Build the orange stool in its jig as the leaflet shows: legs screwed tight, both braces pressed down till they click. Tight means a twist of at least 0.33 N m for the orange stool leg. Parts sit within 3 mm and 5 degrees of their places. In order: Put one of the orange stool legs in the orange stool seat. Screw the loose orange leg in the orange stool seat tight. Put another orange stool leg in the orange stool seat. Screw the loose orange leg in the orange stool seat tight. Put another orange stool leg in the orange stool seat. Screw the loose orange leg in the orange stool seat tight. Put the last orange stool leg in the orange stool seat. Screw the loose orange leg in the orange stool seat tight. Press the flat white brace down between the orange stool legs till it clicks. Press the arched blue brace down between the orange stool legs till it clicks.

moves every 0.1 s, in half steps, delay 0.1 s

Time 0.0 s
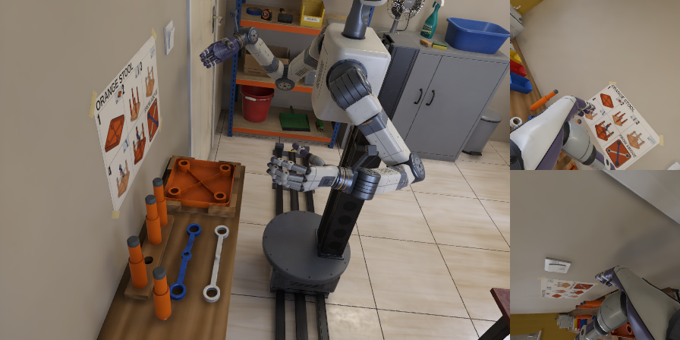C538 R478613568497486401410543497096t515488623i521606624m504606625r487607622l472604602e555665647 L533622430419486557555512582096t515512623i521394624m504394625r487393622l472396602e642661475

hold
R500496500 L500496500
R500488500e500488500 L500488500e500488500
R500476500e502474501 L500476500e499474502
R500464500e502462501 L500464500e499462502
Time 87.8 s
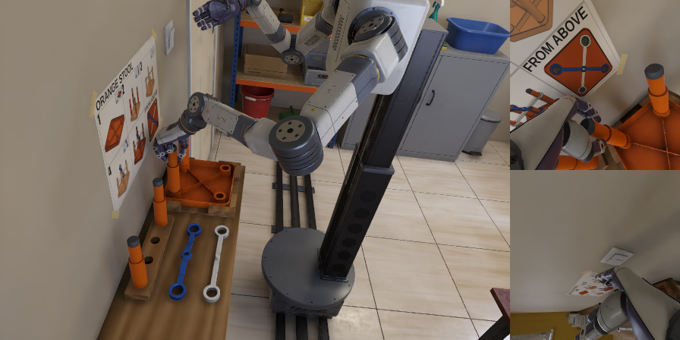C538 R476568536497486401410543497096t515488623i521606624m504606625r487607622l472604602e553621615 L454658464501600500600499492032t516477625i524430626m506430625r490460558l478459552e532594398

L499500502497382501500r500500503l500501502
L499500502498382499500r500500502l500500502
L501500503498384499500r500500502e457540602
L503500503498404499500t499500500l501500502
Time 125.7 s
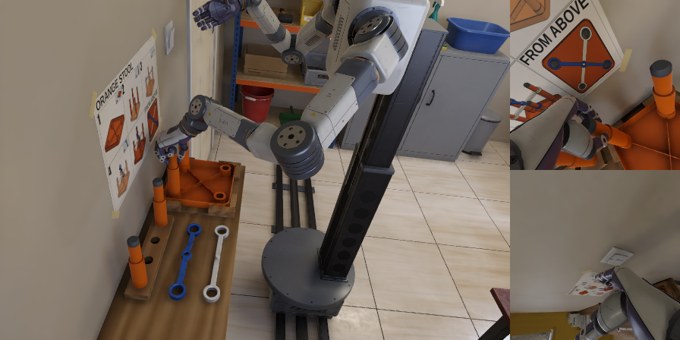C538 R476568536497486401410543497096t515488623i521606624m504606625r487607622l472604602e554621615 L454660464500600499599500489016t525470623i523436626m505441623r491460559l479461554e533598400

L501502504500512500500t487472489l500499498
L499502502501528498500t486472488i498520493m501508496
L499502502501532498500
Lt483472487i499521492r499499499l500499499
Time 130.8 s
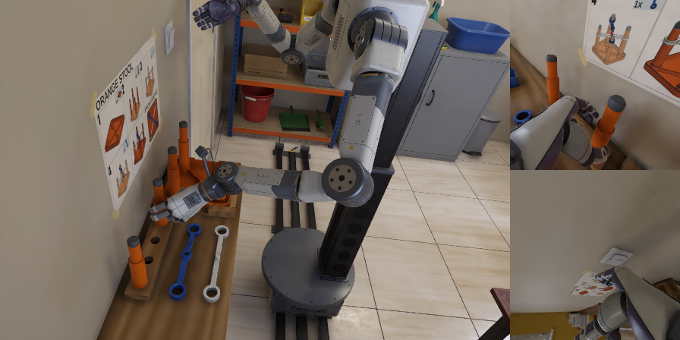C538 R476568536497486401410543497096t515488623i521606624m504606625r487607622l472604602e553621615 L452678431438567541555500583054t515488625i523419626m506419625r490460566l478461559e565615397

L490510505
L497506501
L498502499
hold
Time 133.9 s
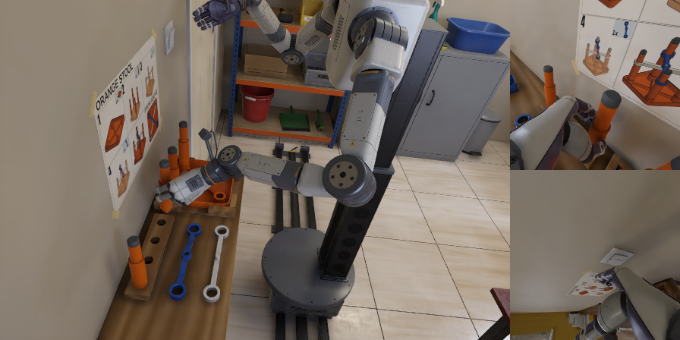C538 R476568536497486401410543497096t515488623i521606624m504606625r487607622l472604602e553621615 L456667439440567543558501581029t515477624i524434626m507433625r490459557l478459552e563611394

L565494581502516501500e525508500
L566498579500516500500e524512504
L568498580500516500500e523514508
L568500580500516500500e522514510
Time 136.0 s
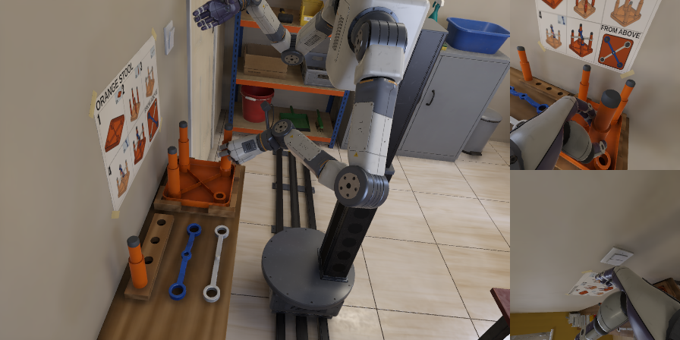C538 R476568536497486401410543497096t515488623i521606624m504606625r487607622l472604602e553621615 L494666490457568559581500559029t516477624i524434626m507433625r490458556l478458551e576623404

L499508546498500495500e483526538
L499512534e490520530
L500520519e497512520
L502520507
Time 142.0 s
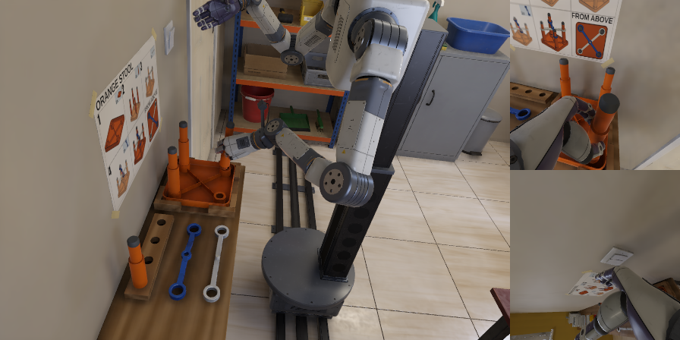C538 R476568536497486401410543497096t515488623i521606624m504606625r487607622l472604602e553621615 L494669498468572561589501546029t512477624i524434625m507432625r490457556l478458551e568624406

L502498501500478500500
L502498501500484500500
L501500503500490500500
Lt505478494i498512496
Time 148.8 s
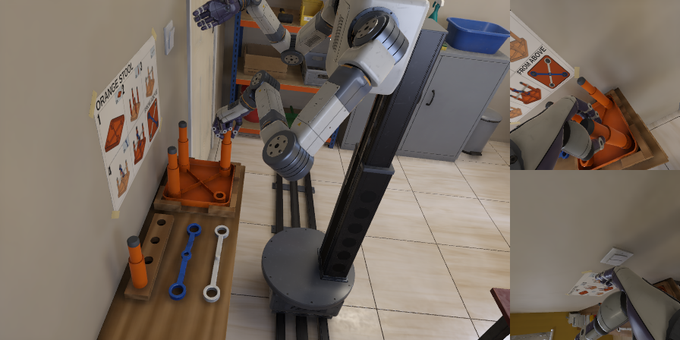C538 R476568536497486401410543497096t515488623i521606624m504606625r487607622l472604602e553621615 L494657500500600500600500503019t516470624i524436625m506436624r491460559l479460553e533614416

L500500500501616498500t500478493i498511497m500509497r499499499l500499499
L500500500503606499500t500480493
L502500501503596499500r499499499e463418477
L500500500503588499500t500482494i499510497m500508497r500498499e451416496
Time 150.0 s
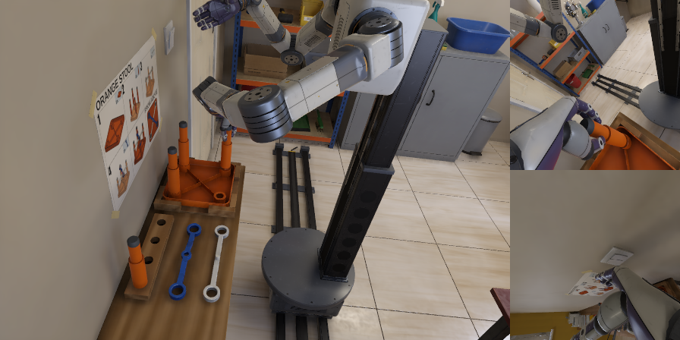C538 R476568536497486401410543497096t515488623i521606624m504606625r487607622l472604602e553621615 L494658500500600500450500414019t516470624i523436625m506436624r490457556l478458551e514585412

L501500503500616500500t499483494
L501500503500618500500
L504500501498618499500e463484597
L504500501498616499500t500481494i499510497m500508497e467472592
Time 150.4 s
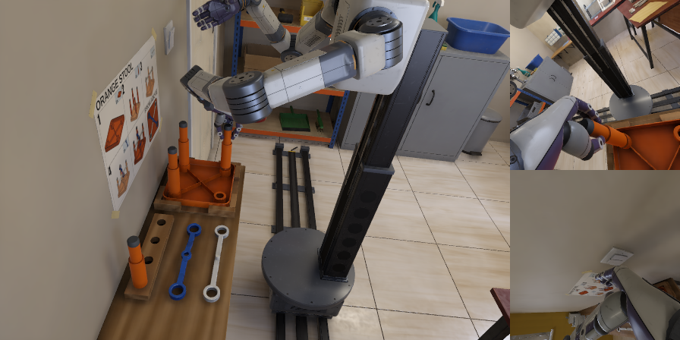C538 R476568536497486401410543497096t515488623i521606624m504606625r487607622l472604602e553621615 L494658500500600501402500478019t515470624i523436625m506436624r490457556l478458551e505585431

L502500501498618499500
L502500501498620499500e481474574
L503500499497616501500
L503500499497586501500
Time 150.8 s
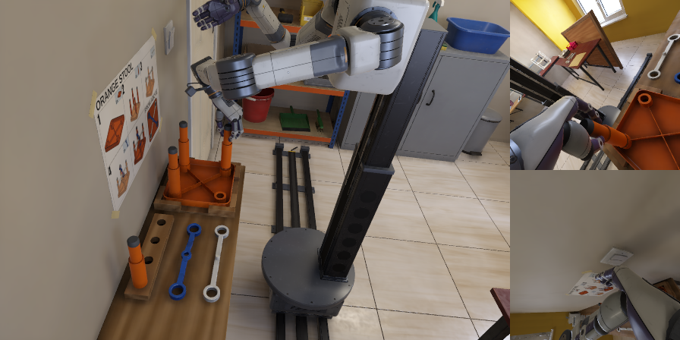C538 R476568536497486401410543497096t515488623i521606624m504606625r487607622l472604602e553621615 L494658500501600501412500548019t515470624i524436625m507436624r490457556l478458551e499580448

L503500499498540499500
hold
hold
hold
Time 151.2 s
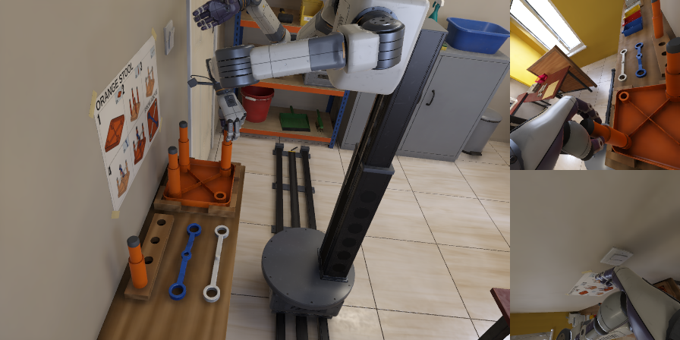C538 R476568536497486401410543497096t515488623i521606624m504606625r487607622l472604602e553621615 L494658500501600501445500584019t515470624i524436625m507436624r490457556l478458551e498578452

Lt500482494i498508497m499507497
L503500499500496500500t500491498i499504499m500503499
L503500499500486500500t500501500i500499500m501500500
L502500501500450500500t500502500i500498500m501498500e503508484
L500500500500410500500t500504500i500496500m500496500
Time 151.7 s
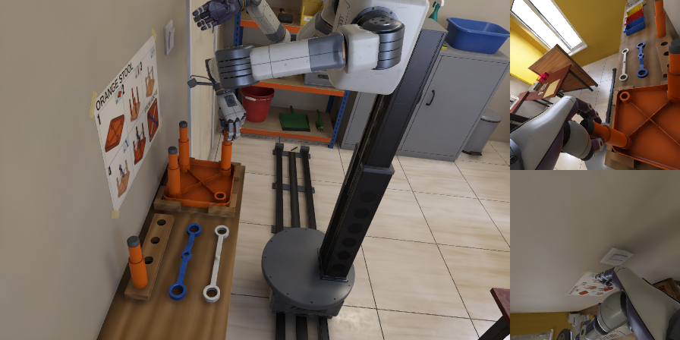C538 R476568536497486401410543497096t515488623i521606624m504606625r487607622l472604602e553621615 L494658500501600500442500582021t515472624i524436625m507436625r490457556l478458551e498578452

L498500499500390500500t500505500i500494500m499494500r500502502l500501502
L499500497500386500500r500502504l501502503e517520430
L499500497500384500500r500502507l501502506
L498500499500382500500e528512410
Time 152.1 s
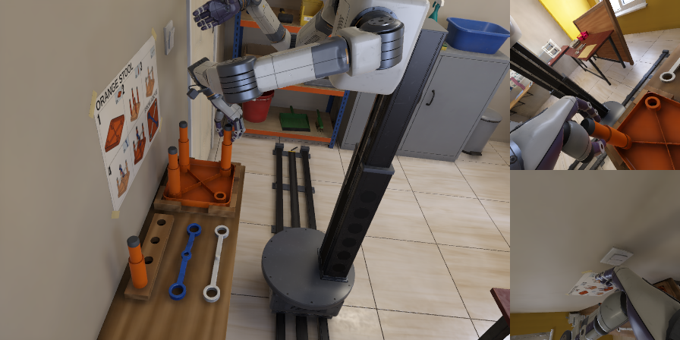C538 R476568536497486401410543497096t515488623i521606624m504606625r487607622l472604602e553621615 L494658500500600500406500534030t515476624i524431625m507431625r490458557l478459552e501582442

L500500500500384500500r500500502l500500503
L500498500500386500500r500500502l500500502e539500405
L501500498502384501500r500500502l500500502
L501500498502386501500
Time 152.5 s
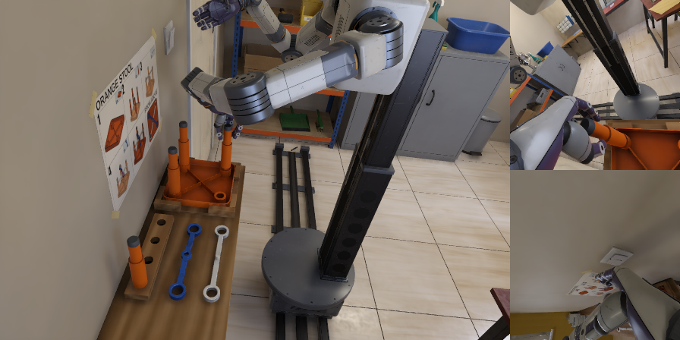C538 R476568536497486401410543497096t515488623i521606624m504606625r487607622l472604602e553621615 L494658500500600499412500453033t515478624i524429625m506429625r490459563l478460558e507584423

L501500498502396501500r500500502e542486426
L500498500502410501500
L500498500502418501500
L502500501502422501500e529500465
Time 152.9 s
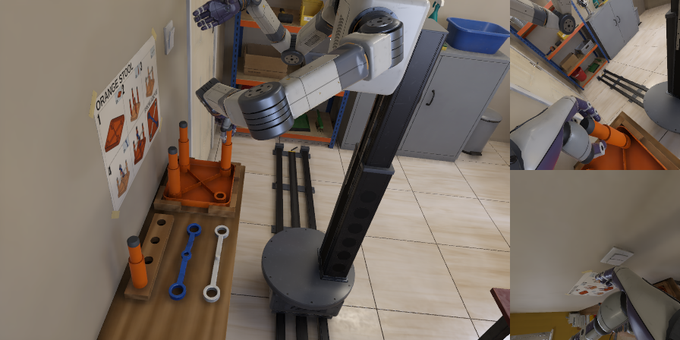C538 R476568536497486401410543497096t515488623i521606624m504606625r487607622l472604602e553621615 L493658500501600499476500403034t515478624i524429625m506429625r490459566l478461559e516581408

L504500501500426500500e542536470
L503500503500426500500e556574477
L502500501500416500500e572602488
L501500498500406500500
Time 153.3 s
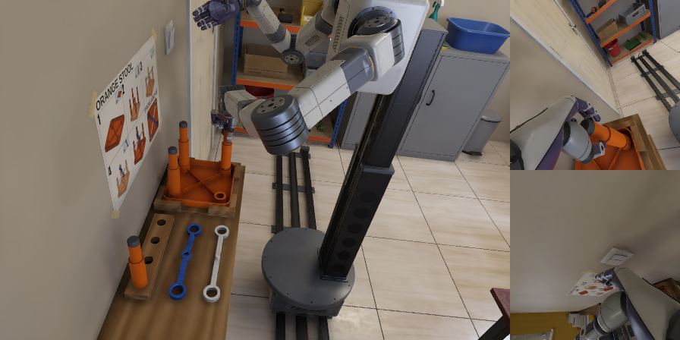C538 R476568536497486401410543497096t515488623i521606624m504606625r487607622l472604602e553621615 L494658500501600500530500405034t515478624i524429625m506429625r490459566l478461559e524587402

L499500497499394502500
L497498501497388501500
L497500501497382501500
L499500502497382501500
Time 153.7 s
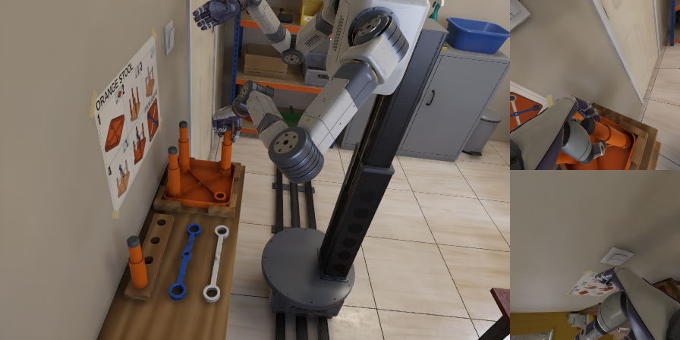C538 R476568536497486401410543497096t515488623i521606624m504606625r487607622l472604602e553621615 L494658500501600501586499448034t515478624i524429625m506429625r490459566l478461559e535607406

L502500501497382501500
L502500501498384499500e506572620
L504502501496416499500
L504502501496460499500
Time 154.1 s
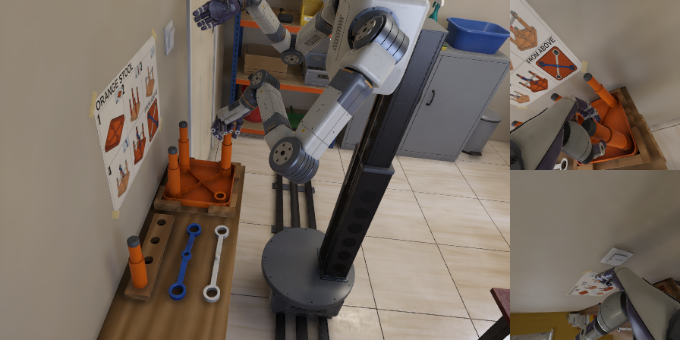C538 R476568536497486401410543497096t515488623i521606624m504606625r487607622l472604602e553621615 L493658500500600502596500528034t515478624i524429625m506429625r490459566l478461559e538624426

hold
hold
hold
Lt500496500i500507500m500504500
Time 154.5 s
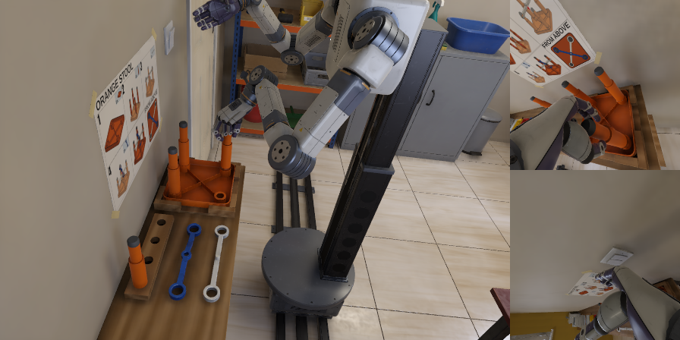C538 R476568536497486401410543497096t515488623i521606624m504606625r487607622l472604602e553621615 L494658500500600501589500545034t515478624i524429625m506429625r490459566l478461559e538626432

L501500503500502500500i500509500
L499500502500504500500t500496500i500504500
L500500500t500497500i500503500m500504500
Lt500497500i499499500
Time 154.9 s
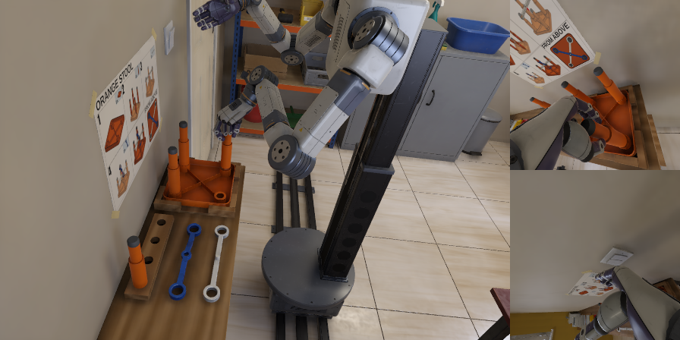C538 R476568536497486401410543497096t515488623i521606624m504606625r487607622l472604602e553621615 L494658500500600501590500544025t515474624i524435625m506433625r490459566l478461559e538626432

L500500500500510500500t500496500m500504500
L500500500500548500500t501495499i499503499m500501499
L500502500500590500500t502483495i499510497m500507497r500500497l501500498e492448406
L501502498500612500500t502473489i498515495m499512494
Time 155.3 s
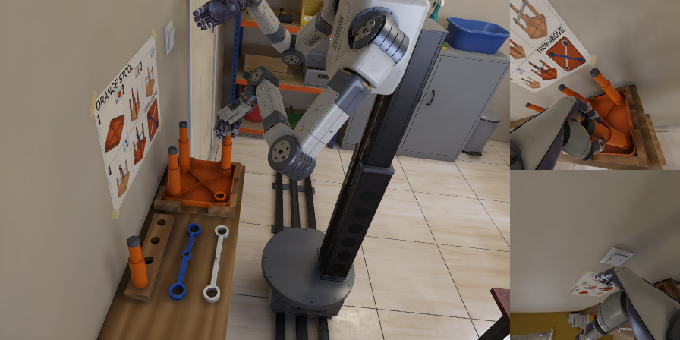C538 R476568536497486401410543497096t515488623i521606624m504606625r487607622l472604602e553621615 L494658500500600500595500531022t515472624i523435625m506435625r490459566l478461559e538624428

L501500498503618499500r500500497l501500497
L500500500503616499500i498514496r500500497e487412409
L500500500503614499500t500476491m500511496l500500498
L500500500503608499500r500500497l500500498
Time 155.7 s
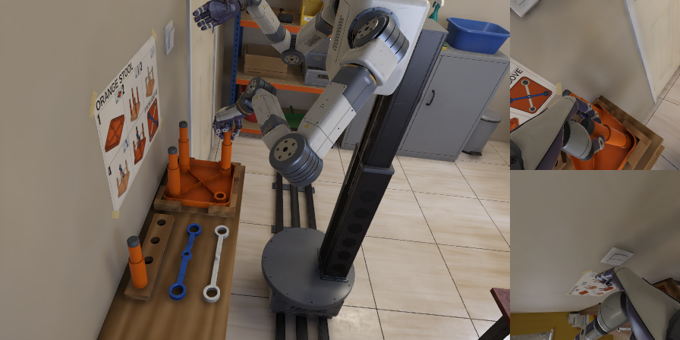C538 R476568536497486401410543497096t515488623i521606624m504606625r487607622l472604602e553621615 L494658500501600499588499452018t516470623i523436625m505437624r490459562l479460556e535609407

L500500500503600499500t500478492m501510496r500500497l500500498e460418476
L500500500503590499500t500479493i499512496m500509497l500499498e449420495
L500500500503584499500t500481494i499511497r500499497l500499498
L500502500502582501500t500482494i498510497m500508497l500499498
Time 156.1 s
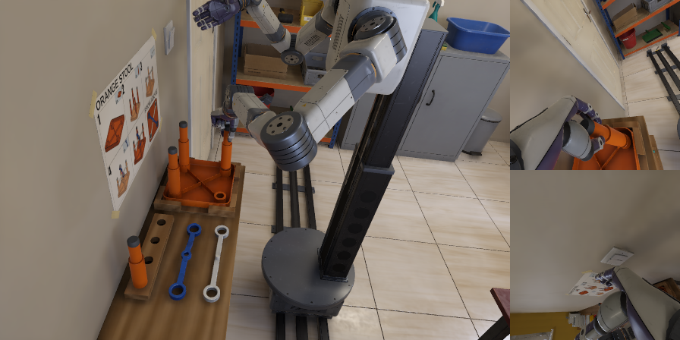C538 R476568536497486401410543497096t515488623i521606624m504606625r487607622l472604602e553621615 L494658500501600499541499409018t515470623i524436625m506436624r490460559l479460554e527592401

L500502500500584500500t500483494l500499498
L500500500500590500500t500485496i499508498m500506498r500499499
L499500502501594498500t500484496m500507498l500499499
L499502502503604499500t500486496m500506498r499499499
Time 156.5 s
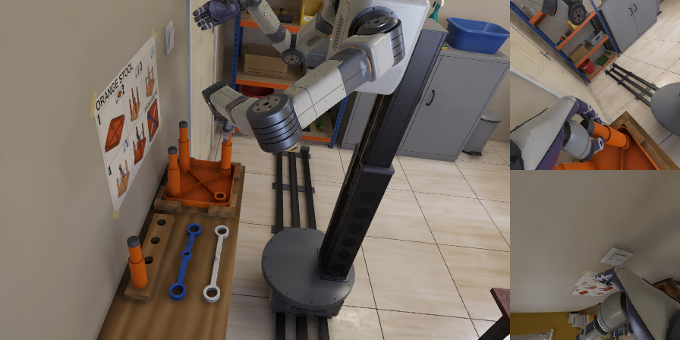C538 R476568536497486401410543497096t515488623i521606624m504606625r487607622l472604602e554621615 L494658500500600499484499401019t515470624i523436625m506436624r490459557l478459552e519587407

L499502502500614500500t500488496i499507498m500505498r499499499
L501502503500616500500t500487496e447498594
L501502503500618500500t500485496i498508498m500506498
L501502503500618500500t500483495m500506498e456484597
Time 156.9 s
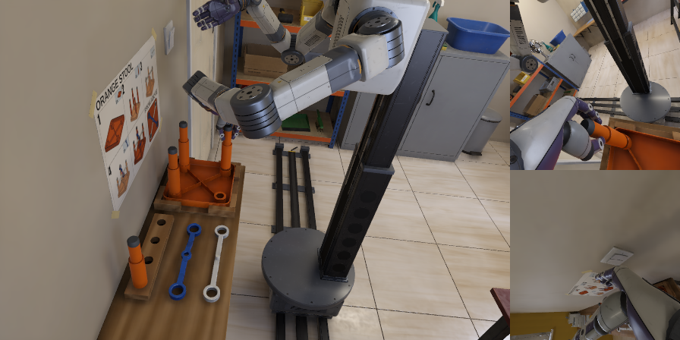C538 R476568536497486401410543497096t515488623i521606624m504606625r487607622l472604602e553621615 L494658500500600501415500447019t515471624i524437625m506437624r490457556l478458551e509588423

L501502503499616502500t500482494i498509497m500507497e461474595
L502502501499618502500
L502502501497616501500t500483495m500506498e478478577
L502502501497618501500
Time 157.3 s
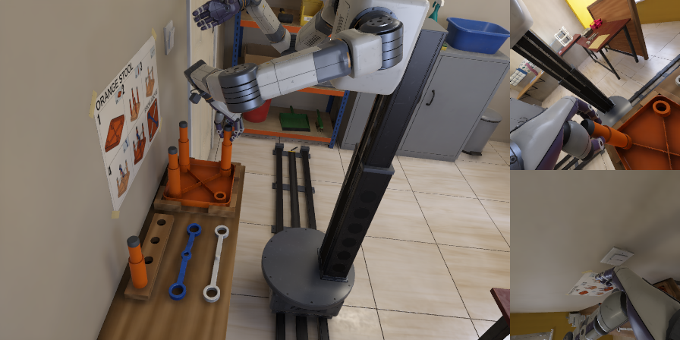C538 R476568536497486401410543497096t515488623i521606624m504606625r487607622l472604602e553621615 L494659500501600502404500527019t515471624i523437625m506437624r490457556l478458551e502584441

L502502501499608502500t500481494e486472548
L502500501499568502500
hold
hold
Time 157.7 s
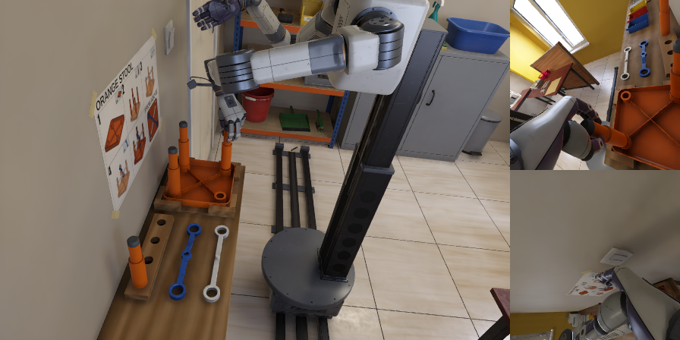C538 R476568536497486401410543497096t515488623i521606624m504606625r487607622l472604602e553621615 L494659500501600501443500582019t515471624i523437625m506437625r490457556l478458551e499580451

Lt500483495i499508498
Lt500492498i500504499m500503499
L502500501500488500500t500501500i500499500m500499500
L500502500500450500500t500502500i500498500m500498500
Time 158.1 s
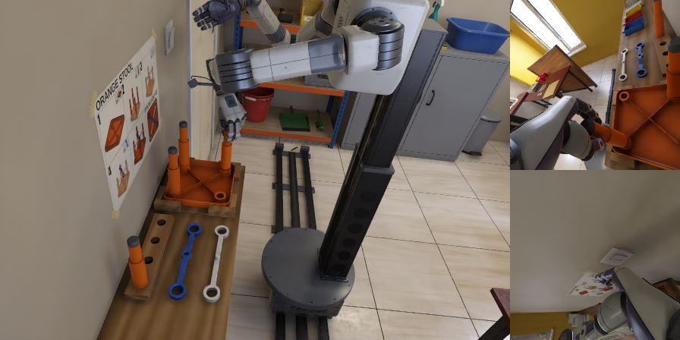C538 R476568536497486401410543497096t515488623i521606624m504606625r487607622l472604602e553621615 L494659500501600500444500583020t516472624i524437625m506437625r490457556l478458551e499580452

L500502500500410500500t500504500i499496500m500496500
L498500499500388500500t500505500i499494500m500494500r500501502l500501502e514522446
L499500497500384500500t500505500i500494500r500501504
L499500497500382500500t500502500i500496500r501503505l501502506
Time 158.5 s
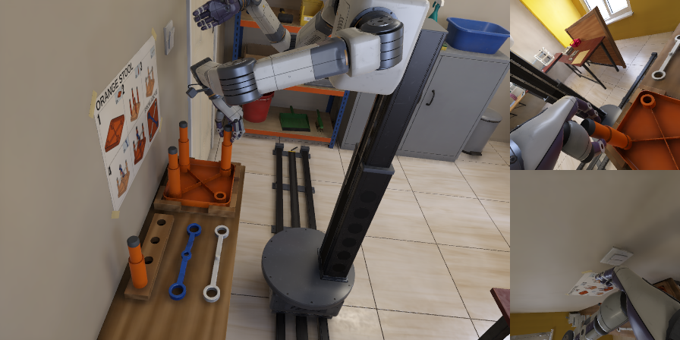C538 R476568536497486401410543497096t515488623i521606624m504606625r487607622l472604602e553621615 L494659501500600500406500534030t515477624i523431625m506431625r490458557l478459552e501584445

L500500500500384500500r500501506l501501503e530514411
L498500499500382500500m500499500r500500504l501502504
L498500499500384500500r500499503l501501503
L501500498500384500500r500500502e551502401
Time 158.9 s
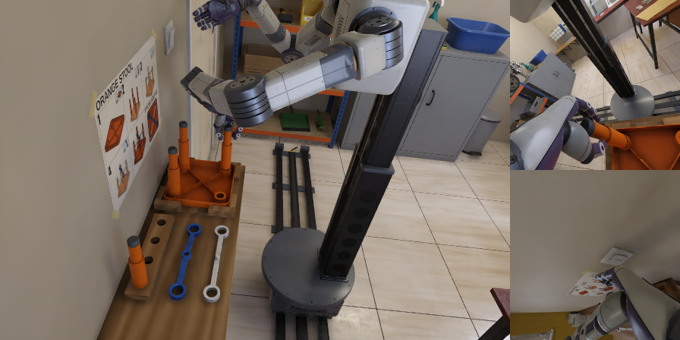C538 R476568536497486401410543497096t515488623i521606624m504606625r487607622l472604602e553621615 L494659500501600500407500463034t515478624i523428625m506429625r490460563l478460556e506587428

L501498498501384503500r500500502l500500502
L500498500501394503500
L500500500502404501500r500500501e538484439
L500500500502410501500
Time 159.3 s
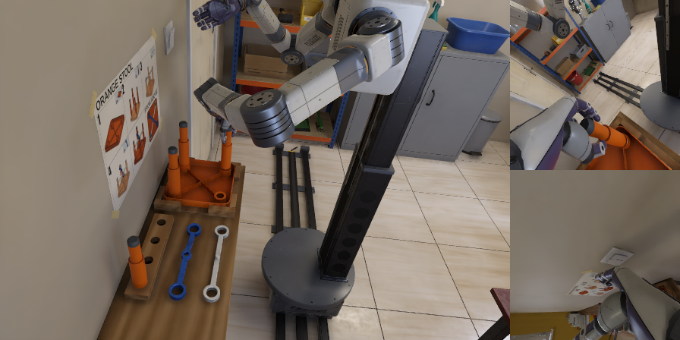C538 R476568536497486401410543497096t515488623i521606624m504606625r487607622l472604602e553621615 L494659500501600499462499407034t515478624i523428625m507429625r490459565l479461559e516587410

L502498501501416503500e541512461
L503498503502422501500e556556471
L503500503500416500500e571590484
L500500500499408502500e576604500
